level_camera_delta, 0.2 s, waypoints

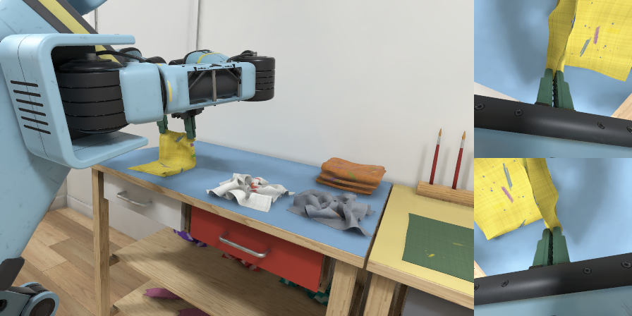R -140 160 947, 13 97 22, 48 -26 84, 4. L -247 160 1004, 13 97 22, -48 26 -84, 4. Base. Camera 1058, 2 23 97, 100 -9 0

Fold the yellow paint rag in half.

R489509479506500497496 L488509478506500497502 B500500500
